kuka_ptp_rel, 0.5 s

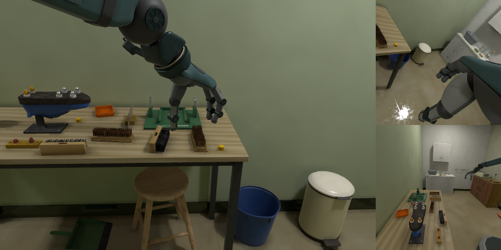R joints 36 19 92 30 10, 572 -342 305, 9 6 -99, 73 -69 3, 77, tips 15 1 125, 21 93 125, 4 94 125. Torso joints 588. Base. Camera 67 -468 522, 88 24 -40, 27 -96 2

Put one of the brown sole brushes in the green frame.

PTP_REL {A1 0.66, A2 0.45, A3 14.06, A4 -18.00, A5 18.21}
GRIP(68.1)
SET_thumb({thumb_x 0.0, thumb_y 5.0, thumb_z -0.6})
SET_index({index_x -0.1, index_y -4.3, index_z 0.1})
SET_middle({middle_x 0.0, middle_y -5.7, middle_z 0.8})
